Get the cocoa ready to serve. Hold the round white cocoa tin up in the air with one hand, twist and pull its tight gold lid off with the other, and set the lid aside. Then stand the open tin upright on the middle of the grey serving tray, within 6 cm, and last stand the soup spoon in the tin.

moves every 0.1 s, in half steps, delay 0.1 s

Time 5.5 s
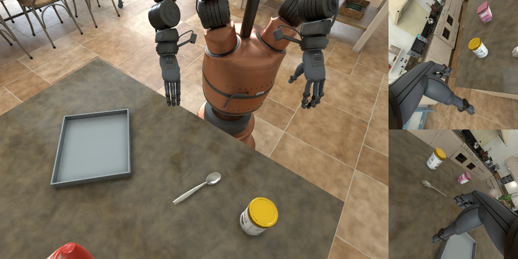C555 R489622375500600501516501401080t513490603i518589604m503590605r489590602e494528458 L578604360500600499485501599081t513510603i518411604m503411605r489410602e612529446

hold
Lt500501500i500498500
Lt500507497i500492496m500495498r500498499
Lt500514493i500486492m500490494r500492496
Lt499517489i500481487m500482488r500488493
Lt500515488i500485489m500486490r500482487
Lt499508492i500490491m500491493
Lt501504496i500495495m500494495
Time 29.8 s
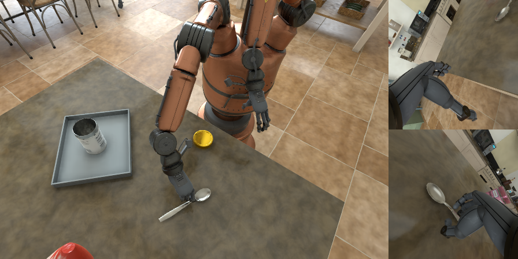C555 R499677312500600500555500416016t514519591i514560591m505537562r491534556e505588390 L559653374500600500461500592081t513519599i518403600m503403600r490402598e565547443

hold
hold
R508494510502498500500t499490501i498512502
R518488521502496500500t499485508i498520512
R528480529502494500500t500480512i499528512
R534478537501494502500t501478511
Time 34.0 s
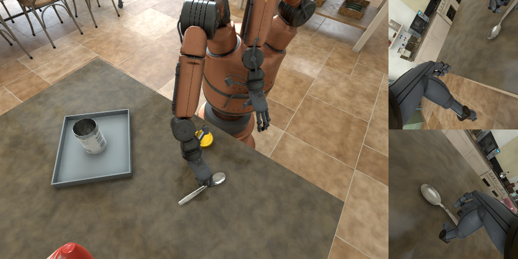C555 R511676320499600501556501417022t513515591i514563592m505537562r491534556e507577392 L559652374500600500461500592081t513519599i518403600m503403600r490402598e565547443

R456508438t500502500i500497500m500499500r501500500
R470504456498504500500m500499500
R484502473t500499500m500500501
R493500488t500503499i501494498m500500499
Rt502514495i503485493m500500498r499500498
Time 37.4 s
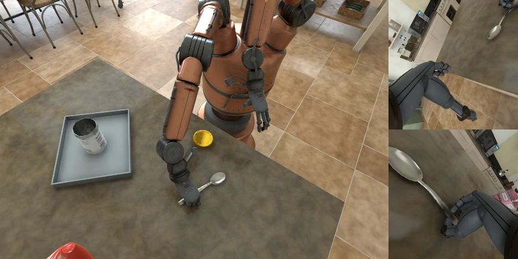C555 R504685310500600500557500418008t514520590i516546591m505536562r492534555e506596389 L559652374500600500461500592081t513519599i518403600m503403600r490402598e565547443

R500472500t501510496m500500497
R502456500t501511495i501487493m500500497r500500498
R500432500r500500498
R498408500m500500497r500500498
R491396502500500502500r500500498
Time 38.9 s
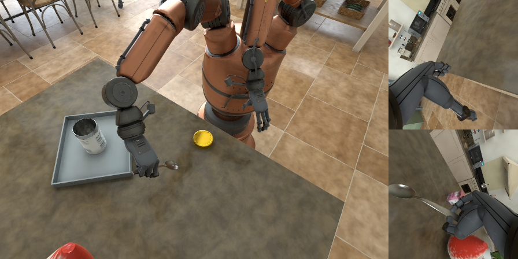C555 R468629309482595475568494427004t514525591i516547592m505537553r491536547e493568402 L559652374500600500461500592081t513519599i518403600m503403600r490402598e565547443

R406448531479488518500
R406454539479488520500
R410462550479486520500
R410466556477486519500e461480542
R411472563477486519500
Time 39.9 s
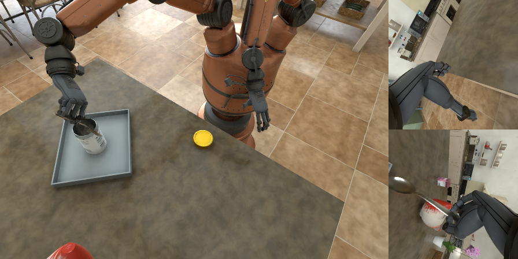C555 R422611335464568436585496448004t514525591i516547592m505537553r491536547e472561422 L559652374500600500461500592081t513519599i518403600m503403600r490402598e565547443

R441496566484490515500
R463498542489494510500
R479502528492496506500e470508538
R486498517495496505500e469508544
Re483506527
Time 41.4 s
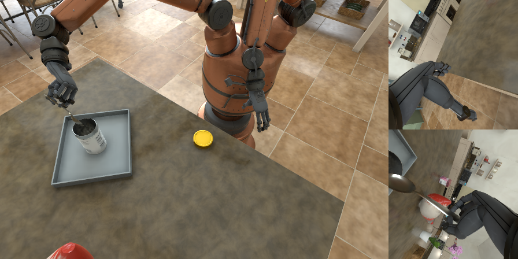C555 R410617349463553424590500457004t514525591i516547592m505537553r491536547e457566440 L559652374500600500461500592081t513519599i518403600m503403600r490402598e565547443

R501568496e472554520
R500568498e476554515
R500568498500502500500e478554513
R498564500e481554510
R498558500e486550505
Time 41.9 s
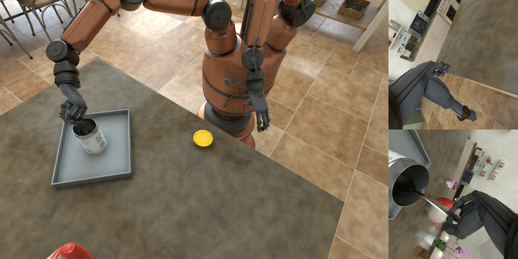C555 R410636348463553424590500457004t514525591i516547592m505537553r491536547e450581446 L559652374500600500461500592081t513519599i518403600m503403600r490402598e565547443

R500542498e491538502
R502528500e494524501
R501520502e494520501
R500516500
R500510500
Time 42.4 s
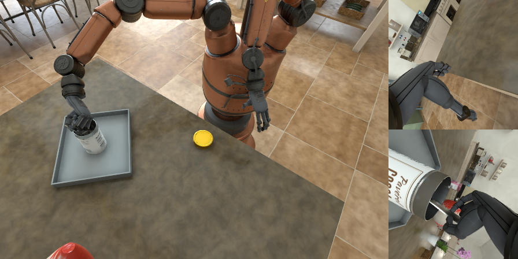C555 R410646348463553424590500457004t514525591i516547592m505537553r491536547e447590447 L559652374500600500461500592081t513519599i518403600m503403600r490402598e565547443

hold
hold
Rt501505498i501492496
R501496502t501500500i500499500
R506486510t500498500i500502500e497492522
R509472521t500495500i500504499e491486535
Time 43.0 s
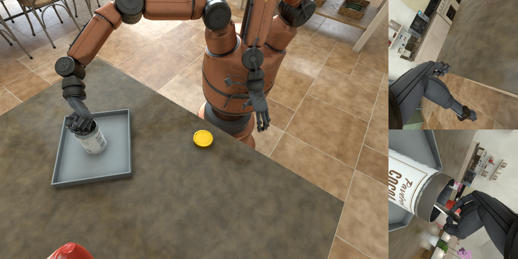C555 R410647348463553424590500457006t513524591i515548593m505537553r491536547e447590448 L559652374500600500461500592081t513519599i518403600m503403600r490402598e565547443

R513460530t499490499i499513498m500499502r500499502e494476550
R517450533t499481500i498523497m500500505r500499504e497468553
R518442535t498489500i498517499m500499507r500499504e501464556
R520434538t500496499i499508499m500499506r500499505e503462556
R519426540m500500505r500499504e509456556
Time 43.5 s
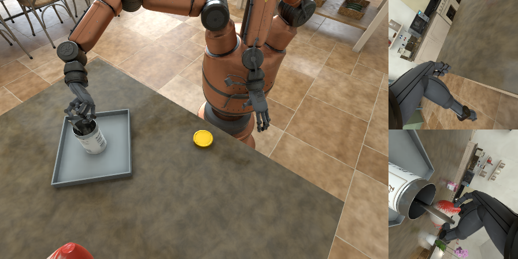C555 R414635356463553424590500456031t512508591i513569591m505536558r492535551e446582463 L559652374500600500461500592081t513519599i518403600m503403600r490402598e565547443

R518424537i500499500r500499504
R516438529
R512458517
R506478508
hold
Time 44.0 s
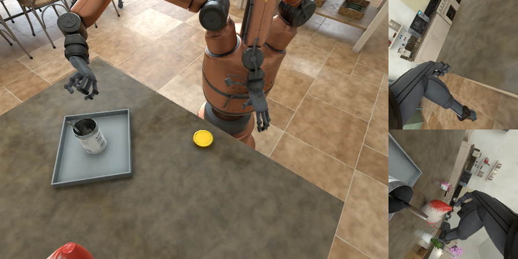C555 R418620364463553424590500456029t513511590i513568591m505537562r492534555e449572470 L559652374500600500461500592081t513519599i518403600m503403600r490402598e565547443

hold
hold
hold
hold
hold
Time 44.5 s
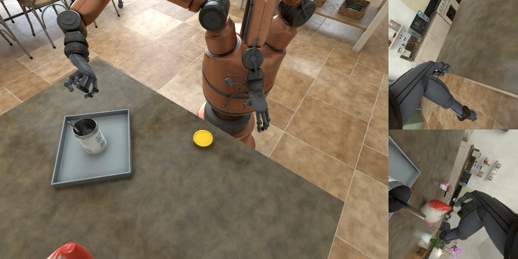C555 R418619364463553424590500456029t513511590i513568591m505537562r492534555e450572471 L559652374500600500461500592081t513519599i518403600m503403600r490402598e565547443

hold
hold
hold
hold
hold
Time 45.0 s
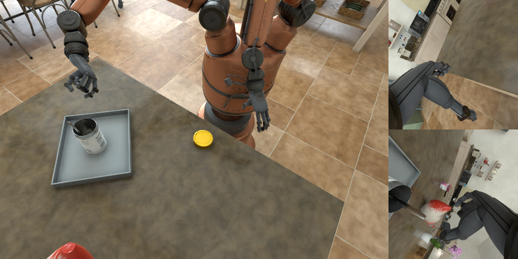C555 R418619364463553424590500456029t513511590i513568591m505537562r492534555e450572471 L559652374500600500461500592081t513519599i518403600m503403600r490402598e565547443

done
